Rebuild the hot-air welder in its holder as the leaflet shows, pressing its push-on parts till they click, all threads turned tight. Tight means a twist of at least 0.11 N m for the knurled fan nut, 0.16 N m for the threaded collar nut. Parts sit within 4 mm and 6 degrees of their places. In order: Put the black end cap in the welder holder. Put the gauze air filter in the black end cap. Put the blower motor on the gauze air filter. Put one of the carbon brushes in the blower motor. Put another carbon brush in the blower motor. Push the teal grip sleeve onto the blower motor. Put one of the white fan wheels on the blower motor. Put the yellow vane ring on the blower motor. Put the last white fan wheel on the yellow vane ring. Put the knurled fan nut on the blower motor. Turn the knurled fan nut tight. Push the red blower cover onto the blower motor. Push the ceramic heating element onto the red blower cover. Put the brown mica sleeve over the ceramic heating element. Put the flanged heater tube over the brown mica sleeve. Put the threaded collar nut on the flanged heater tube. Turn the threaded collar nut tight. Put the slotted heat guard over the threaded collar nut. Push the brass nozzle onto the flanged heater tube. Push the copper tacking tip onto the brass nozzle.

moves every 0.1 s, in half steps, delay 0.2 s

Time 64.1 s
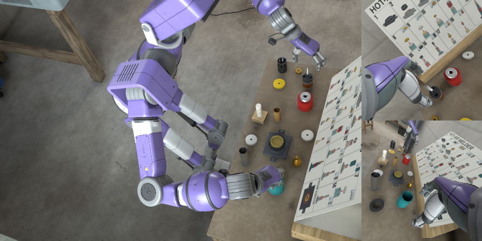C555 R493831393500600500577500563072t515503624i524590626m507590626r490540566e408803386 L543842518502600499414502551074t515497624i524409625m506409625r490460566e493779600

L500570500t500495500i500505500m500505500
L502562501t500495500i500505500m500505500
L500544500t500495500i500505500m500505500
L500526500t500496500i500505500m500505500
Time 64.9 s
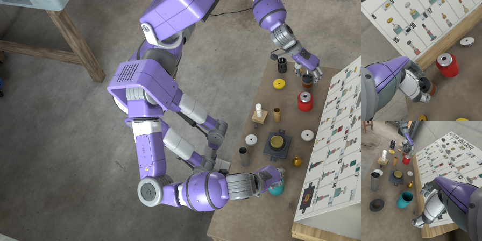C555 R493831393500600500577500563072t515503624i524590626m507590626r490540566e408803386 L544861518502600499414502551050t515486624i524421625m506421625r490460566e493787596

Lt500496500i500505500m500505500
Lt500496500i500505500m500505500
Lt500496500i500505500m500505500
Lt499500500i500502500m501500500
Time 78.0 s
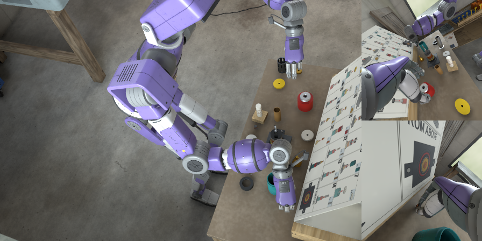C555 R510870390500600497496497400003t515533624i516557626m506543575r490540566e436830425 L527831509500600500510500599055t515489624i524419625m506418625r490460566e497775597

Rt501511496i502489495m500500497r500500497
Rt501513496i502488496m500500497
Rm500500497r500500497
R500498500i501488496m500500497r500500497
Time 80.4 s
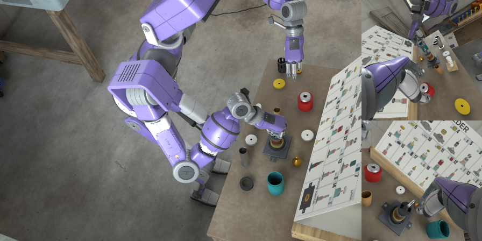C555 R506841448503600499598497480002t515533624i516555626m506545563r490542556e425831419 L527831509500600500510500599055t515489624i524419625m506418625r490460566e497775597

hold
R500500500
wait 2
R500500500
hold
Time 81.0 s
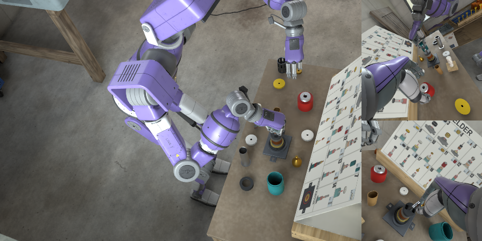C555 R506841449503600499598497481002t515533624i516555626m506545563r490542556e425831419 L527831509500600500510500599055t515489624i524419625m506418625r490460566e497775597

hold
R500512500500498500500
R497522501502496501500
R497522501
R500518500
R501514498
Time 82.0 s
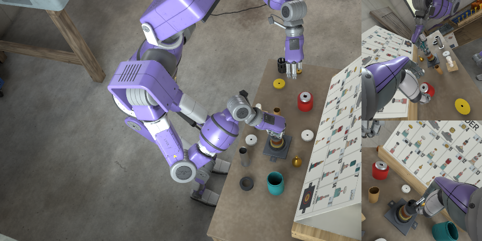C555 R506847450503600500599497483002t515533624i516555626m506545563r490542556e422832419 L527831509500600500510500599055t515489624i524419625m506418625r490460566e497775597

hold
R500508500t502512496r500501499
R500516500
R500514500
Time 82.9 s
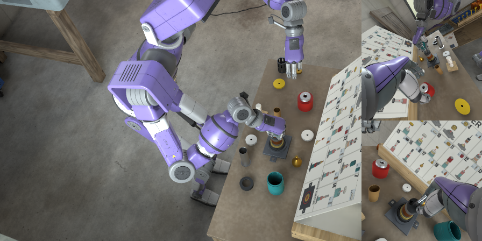C555 R506849449503600500599497483002t515534624i516555626m506545563r490543555e421832419 L527831509500600500510500599055t515489624i524419625m506418625r490460566e497775597

Lt500517500i494481500m499532471
Lt500520498i494481497m500532458
Lt500515498i495488497m501517464
Lm501506482
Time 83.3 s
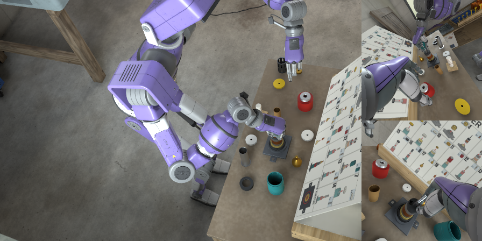C555 R506849449503600500599497483002t515534624i516555626m506545563r490543555e421832419 L527831509500600500510500599064t515504625i518399626m505450597r490460566e497775597

Lm501501492
Lm500501495
Rt502509498i502491497 L498500499500502500500t500498501i499503501
R500500500500498500500t501503499i501497499 L489494488501508503500t500493501i499508501
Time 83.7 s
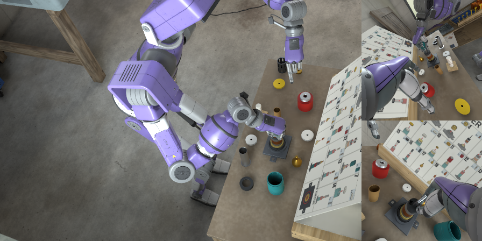C555 R506849449503600500599497483002t515534624i516555626m506545563r490543555e421832419 L527831509500600500510500599072t515512623i516394624m506456576r490460566e497775597

Rt500499500i500501500 L476492475501516503500t500489501i500511501e515498484
Rt500499500 L458504459501530503500t500487501i500512501e526504471
Rt500498500i499502500 L444520447500544504500i500513500
Rt500498500i499502500 L440530442501554506500t500495499i500513500
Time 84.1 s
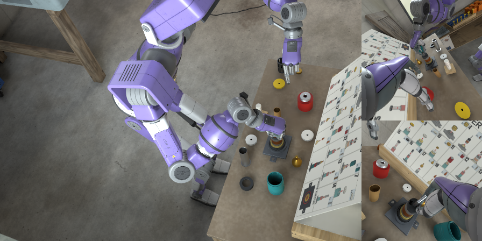C555 R506849449503600500599497484004t515532624i516557626m506545563r490543555e421832419 L522830504499600500523500597056t515502625i515406625m506456574r490460566e500775593

Rt500494500i499507500m500500502r500499502 L443530444501558506500t500497498i500511500
Rt500492500i499509500r500499505 L444532447503558507500t500492499i500511500
R500498500t500491500m500499507r500499506 L447532449503558507500t500489500i500505500
R498484499m500499504r500499505 L449534450503560507500t500488500i500505500
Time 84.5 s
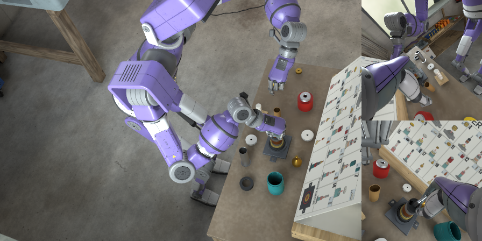C555 R506849449503600500599497484011t515527624i515563626m506545564r490542557e421832419 L509837492495600503561501579040t515494624i515421626m506456574r490460566e509783578

R498470492t500501501m500499507r500499505 L450536451504558505500t500498500i500504500e524524404
R493464470500492500500t500504501m500500505r500499504 L448540452505558503500t500490499i501514498m500500498r500500498e518522398
R486464444500484500500t500505500m500500505r500499503 L446544451505558503500t500499500i500501500m500500501r501500500e509526394
R481466414500476500500r500499502 L448552455505552503500t500496500m500500501e498530399
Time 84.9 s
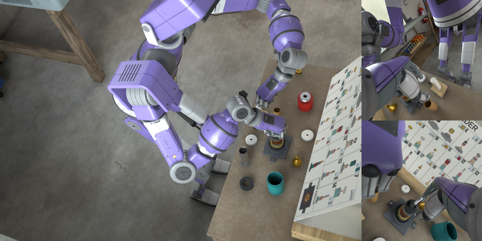C555 R505844447503600500599497486016t515524625i515567626m506543571r490541564e422830416 L498845481493599508589502545027t515484624i515429625m506456573r490460566e514789557

R478470398499468502500 L456554462503544502500i499493501r500500501e491528414
R477474388500462504500 L467548477502532501500
R476476385501460503500 L483538489503520499500
R476476385502462501500 L492526497501510498500
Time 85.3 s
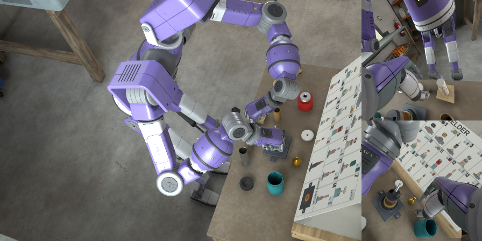C555 R500837426501600500600499509013t515527624i515567626m506543574r490540566e412819399 L488856474495599513599504513025t515481624i515426626m506456574r490460566e513795538

R477480392501466503500 L496514500500504500500
R480482402499472502500 L500506500
R485486424500478500500
R488490445500486500500
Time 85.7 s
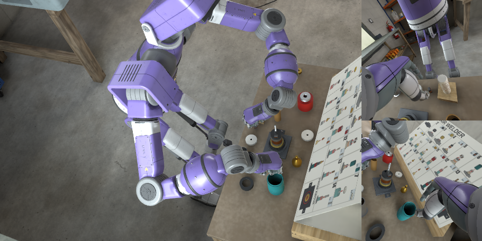C555 R496832403500600500594500534013t515527624i515567626m506543574r490540566e403806388 L487860473495599514600504508025t515481624i515426626m506456574r490460566e512797535

R492494464499492502500
R495498478
R498498489
R498500496500500500500
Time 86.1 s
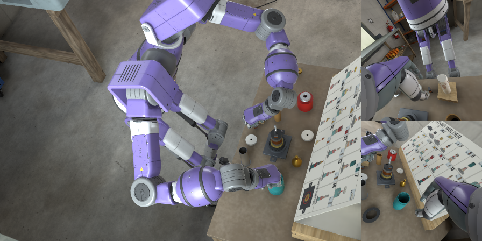C555 R494831394500600500591500541013t515527624i515567626m506543574r490540566e402802385 L487860473495599514600503508025t515481624i515426626m506456574r490460566e512797535

R500500500
hold
hold
L501514503t500497500i500504500
L500530504t500494500i500506500
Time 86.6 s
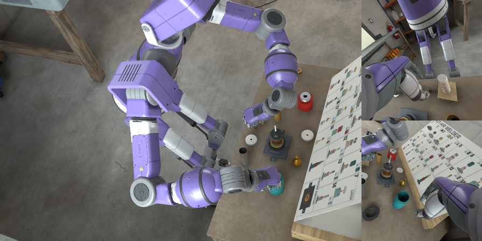C555 R494831393500600500591500541013t515527624i515567626m506543574r490540566e402802385 L487860473495599514600503509025t515481624i515426626m506456574r490460566e512797535

L498540506
L498542506498500499500t500495500i500506500
L498532503t500496500i500506500
L499518502t500496500i500506500
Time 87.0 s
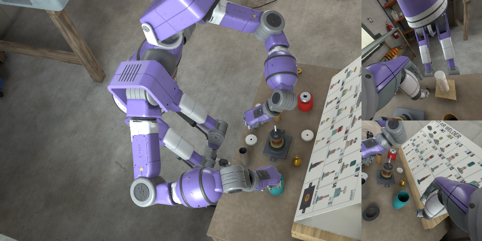C555 R494831393500600500591500541013t515527624i515567626m506543574r490540566e402802385 L487866474495599514600504509017t515475624i515431626m506457574r490460566e510800535

L500508500t499496500i500506500
Lt499496500i500506500
L500500500t500496500i501506500
Lt500496500i501507500
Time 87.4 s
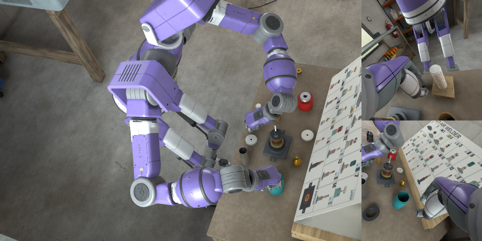C555 R494831393500600500591500541013t515527624i515567626m506543574r490540566e402802385 L487870474496599513600503509009t515471624i515438626m506457574r490460566e509801535

Lt500495500i501507500
Lt500495500
Lt501496499i501506498m500500499
Lt501491497i501510496m500500497r500500498
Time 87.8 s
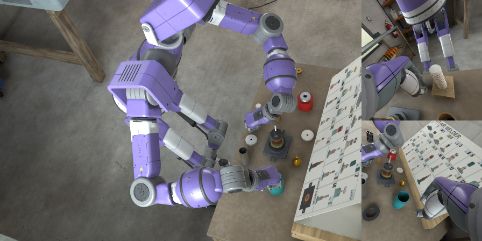C555 R494831393500600500591500541013t515527624i515567626m506543574r490540566e402802385 L487870474496599513600503509003t515468625i516444627m506456574r490460566e509801535

Lt501487495i502514494r500500497
Lt501486495m500500497
Lt502485496i503514495m500500497r500500497
Lm500500497r500500497
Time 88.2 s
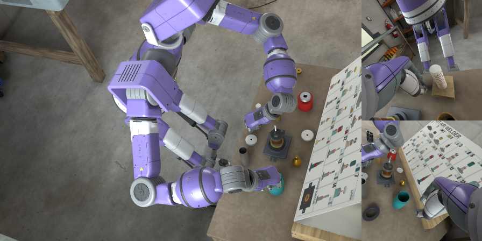C555 R494831393500600500591500541013t515527624i515567626m506543574r490540566e402802385 L487870475496599513600503509001t515467624i516445626m506456572r490460564e509801535

Lt502486496m500500497
Li501515494m500500497r500500497
Lt501490497i500512496
Lt500496499i500504499m500500501r500500501
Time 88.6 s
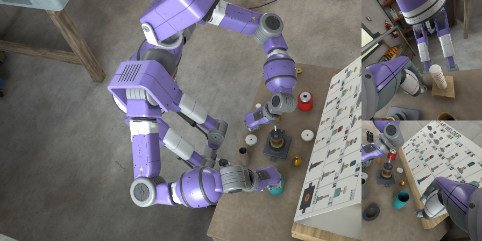C555 R494831393500600500591500541013t515527624i515567626m506543574r490540566e402802385 L487870475496599513600503509001t515466624i518445626m506456568r490460560e509801535

L500500500500498500500t500501500i501499500
Li501499500
Lt500502500i501498500
Lt501502500i501498500
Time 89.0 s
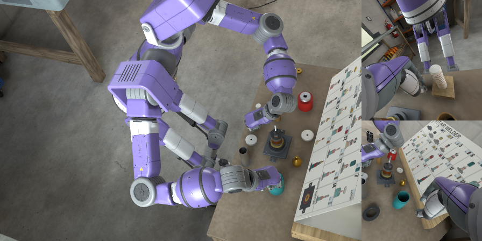C555 R494831393500600500591500541013t515527624i515567626m506543574r490540566e402802385 L487870475496599513600503509003t514468625i517443626m506456568r490460561e509801536

L500498500t500505500i500493500m500500501r500500501
L501484498t501510500i499488499m500500503r500500503
L502468497t500513500i498485499m500500504r500500504e510480499
L503464495500492500500t500509500m500501503
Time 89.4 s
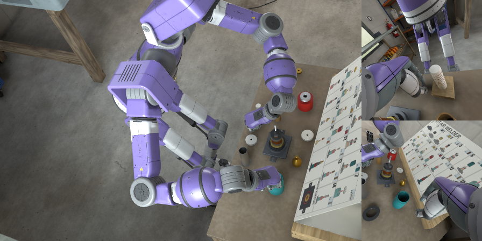C555 R494831393500600500591500541013t515527624i515567626m506543574r490540566e402802385 L487869475496599513600503509009t515471625i518439626m506456569r490460561e510801536

L500468496500478500500t500503500m500500502r500500502
L501472498500462500500i499498500m500500502
L502476501502452501500r500500501
L503482499500448500500
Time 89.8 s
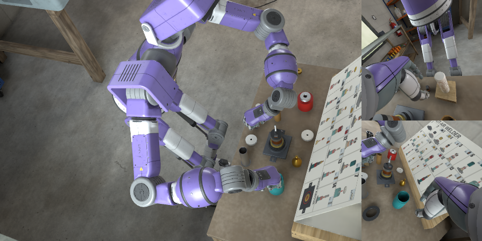C555 R494831393500600500591500541013t515527624i515567626m506543574r490540566e402802385 L487862473495599513598503521025t515481625i516426625m506457573r490460565e512798541

L503484499499444502500e500494559
L500484500499442502500e499490561
L502484501500442500500
L502484501500444500500
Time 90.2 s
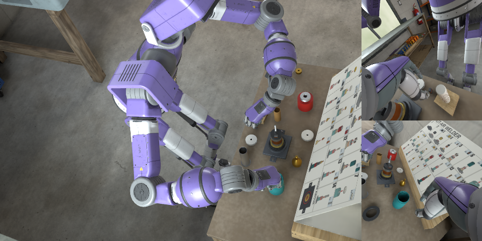C555 R494831393500600500591500541013t515527624i515567626m506543574r490540566e402802385 L488858473490599510582503557025t515480625i515425626m506457574r490460566e512796553

L502484501499444502500
L499484502499442502500
L499486502500444500500
L500486500500444500500
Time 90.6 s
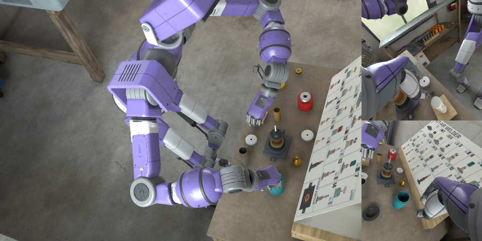C555 R494831393500600500591500541013t515527624i515567626m506543574r490540566e402802385 L488854473486599505550503587025t515480625i515425626m506457574r490460566e510795564

L502484501500444500500
L501482503500446500500
L501482503500444500500
L502482501498450499500
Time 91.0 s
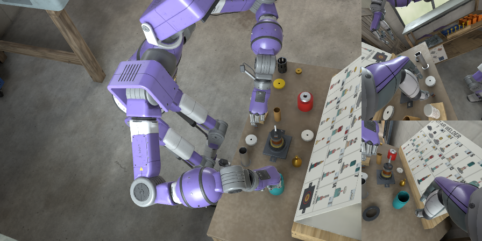C555 R494831393500600500591500541013t515527624i515567626m506543574r490540566e402802385 L488851473486599499511503599025t515480625i515425626m506457574r490460566e506796572

L503484502498460499500
L505494508500470500500
L505508510500480500500
L503532509500490500500
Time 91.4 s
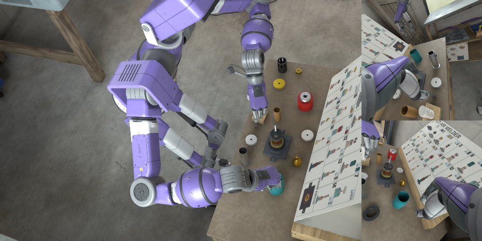C555 R494831393500600500591500541013t515527624i515567626m506543574r490540566e402802385 L488847474488599493477504597024t515480625i515425626m506457574r490460566e502800575

L500554507e488514507
L500554504
L499540502
L496524500
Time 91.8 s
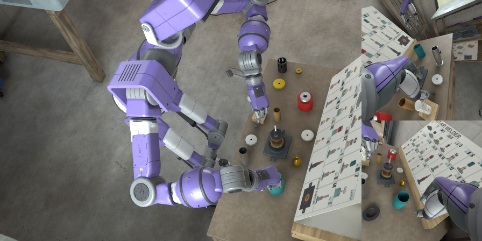C555 R494831393500600500591500541013t515527624i515567626m506543574r490540566e402802385 L489855476488599493470503595024t515480625i515425626m506457574r490460566e500803577

L496512500
hold
hold
hold
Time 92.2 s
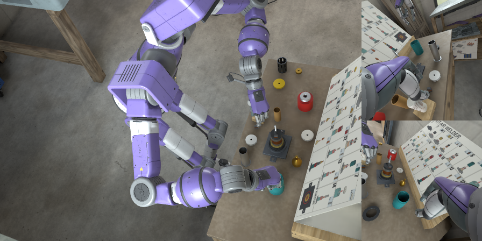C555 R494831393500600500591500541013t515527624i515567626m506543574r490540566e402802385 L488860476488599493471503596024t515480625i515425626m506457574r490460566e499805576

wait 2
L500498500501492498500
L500496500501484498500
L500492500502472497500
L502490501503462495500
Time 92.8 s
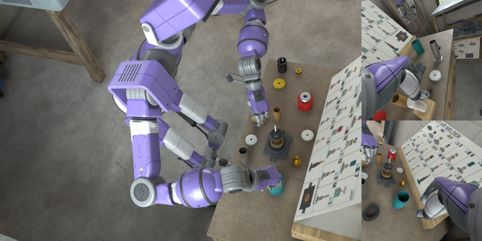C555 R494831393500600500591500541013t515527624i515567626m506543574r490540566e402802385 L488859476489599493465503594024t515480625i515425626m506457574r490460566e498806576

L497490501503454495500
L498490499504450493500
L497494498504446493500
L495500497504446493500e473548449
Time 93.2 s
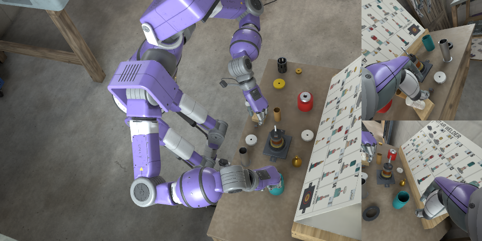C555 R494831393500600500591500541013t515527624i515567626m506543574r490540566e402802385 L489857476495600492437503578025t515480625i515425626m506457574r490460566e492814573

L492506497506448494500
L493510496508452495500
L493510496507456497500
L495508497507466497500
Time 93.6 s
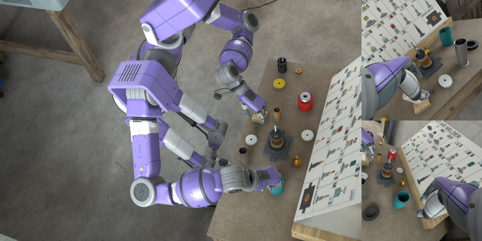C555 R494831393500600500591500541013t515527624i515567626m506543574r490540566e402802385 L488858475501600495412503548025t515480625i515425626m506457574r490460566e486825562

L497508498506476499500
L497506498504484498500
L498504499501490498500
hold
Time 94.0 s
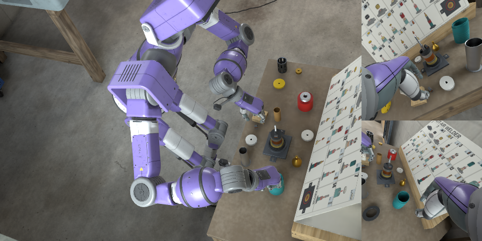C555 R494831393500600500591500541013t515527624i515567626m506543574r490540566e402802385 L487859475503600499405503530025t515480625i515425626m506457574r490460566e481829554

hold
hold
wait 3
L502514501500498500500t500494500i500505500
L503530499e498500503
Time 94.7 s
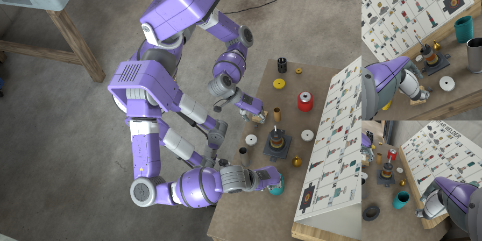C555 R494831393500600500591500541013t515527624i515567626m506543574r490540566e402802385 L487860475503600499404503528025t515480625i515425626m506457574r490460566e481830554

L503540499502498501500t500494500i500505500e497500505
L503540499t500495500i500506500e494502506
L500532500t500495500i500506500
L500518500t500495500i500506500
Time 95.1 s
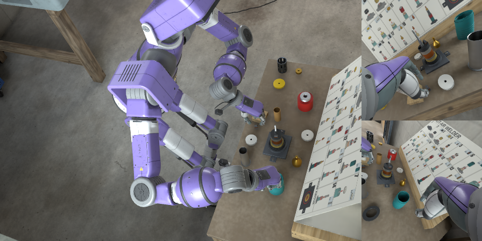C555 R494831393500600500591500541013t515527624i515567626m506543574r490540566e402802385 L488866475503600500404503527016t515474625i515430626m506457574r490460566e480830555

L500508500t500495500i500506500
Lt500495500i500506500
Lt500495500i501506500
Lt500495500i501506500
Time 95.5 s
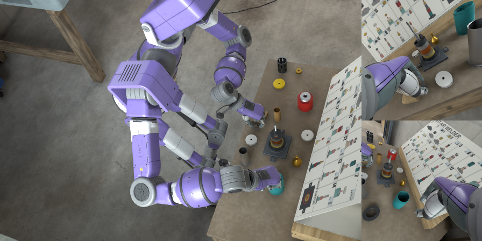C555 R494831393500600500591500541013t515527624i515567626m506543574r490540566e402802385 L488870475503600500404503527006t515468625i515437626m506457574r490460566e479830555

Lt500494500i501506500
Lt500495498i500505498
Lt501490496i501510496m500500497r500500497
Lt501486494i502514494
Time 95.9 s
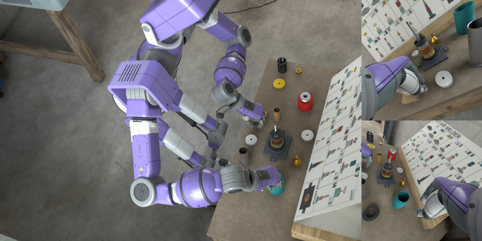C555 R494831393500600500591500541013t515527624i515567626m506543574r490540566e402802385 L488870475503600499404503527001t515465626i516441627m506457574r490460566e479830555

Li502513495m500500497r500500497
Lm500500497r500500497
Lm500500497
Lt502487496m500500497r500500497
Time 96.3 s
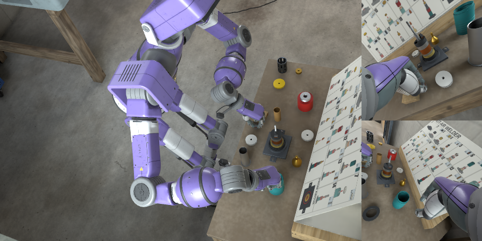C555 R494831393500600500591500541013t515527624i515567626m506543574r490540566e402802385 L488870475503600500404503527000t514464624i516443625m506456571r490460563e479830555

hold
Lt503487496m500500497r500499497
L500496500
L500480500500498500500
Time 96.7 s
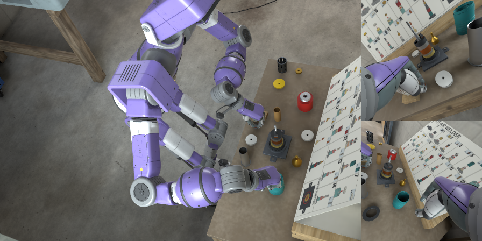C555 R494831393500600500591500541013t515527624i515567626m506543574r490540566e402802385 L488870475503600500404503527000t515465624i516443625m506456568r490460559e479830555

L501458498500494500500t502486496m500500497r500499498
L507430493500486500500e510498462
L517406480499478497500e480516435
L532406461499478497500m500499498r500499499e413544406
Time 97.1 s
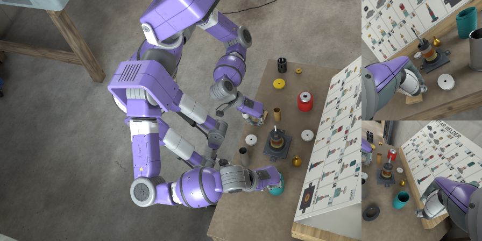C555 R494831393500600500591500541013t515527624i515567626m506543574r490540566e402802385 L488861474503600499402503522000t515464624i516443625m506456564r490458557e480830552

L549422450502480501500e387544384
L558448447e441512393
L561468442e503486418
L553480451e535478449
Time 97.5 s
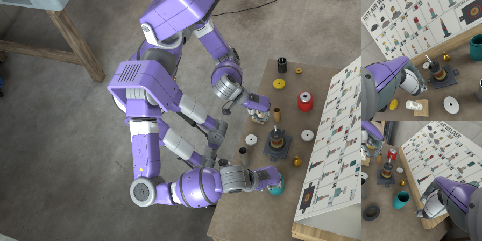C555 R493831393500600500591500541013t515527624i515567626m506543574r490540566e402802385 L497844464502600500400502509001t515464624i516443625m506455562r490457556e464836531

L537486464499498497500e543476473
L520492480e535482489
L509496489e523488498
Le512494500
